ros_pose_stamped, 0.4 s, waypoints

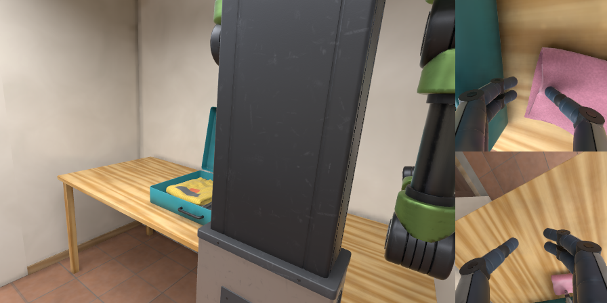R 486 -248 208, 9 0 -100, -94 34 -8, 38, tips 0 -28 146, 12 27 147, -12 27 147. L 506 215 46, 3 28 -96, -8 -95 -28, 41, tips 0 30 145, 12 -29 147, -12 -29 147. Base. Camera -512 -159 636, 81 54 -23, 57 -82 6
right_pose: {position: {x: 0.4857, y: -0.2476, z: 0.2076}, orientation: {x: -0.576, y: 0.816, z: -0.026, w: 0.036}}
right_gripper: {position: 0.0377}
right_thumb: {thumb_x: 0.0000, thumb_y: -0.0279, thumb_z: 0.1456}
right_index: {index_x: 0.0115, index_y: 0.0268, index_z: 0.1468}
right_middle: {middle_x: -0.0115, middle_y: 0.0269, middle_z: 0.1469}
left_pose: {position: {x: 0.5059, y: 0.2155, z: 0.0462}, orientation: {x: -0.989, y: 0.044, z: -0.010, w: 0.144}}
left_gripper: {position: 0.0414}
left_thumb: {thumb_x: 0.0000, thumb_y: 0.0297, thumb_z: 0.1453}
left_index: {index_x: 0.0115, index_y: -0.0287, index_z: 0.1465}
left_middle: {middle_x: -0.0115, middle_y: -0.0287, middle_z: 0.1466}
base: {forward: 0.0000, left: 0.0000, turn_left: 0.000}

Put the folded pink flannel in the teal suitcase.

right_pose: {position: {x: 0.4857, y: -0.2475, z: 0.2076}, orientation: {x: -0.576, y: 0.816, z: -0.026, w: 0.036}}
right_gripper: {position: 0.0376}
right_thumb: {thumb_x: 0.0000, thumb_y: -0.0280, thumb_z: 0.1456}
right_index: {index_x: 0.0115, index_y: 0.0269, index_z: 0.1467}
right_middle: {middle_x: -0.0115, middle_y: 0.0271, middle_z: 0.1468}
left_pose: {position: {x: 0.5126, y: 0.2349, z: 0.0593}, orientation: {x: -0.982, y: 0.040, z: -0.010, w: 0.187}}
left_gripper: {position: 0.0415}
left_index: {index_x: 0.0115, index_y: -0.0290, index_z: 0.1465}
left_middle: {middle_x: -0.0115, middle_y: -0.0290, middle_z: 0.1467}
base: {forward: 0.0000, left: -0.0002, turn_left: 0.000}
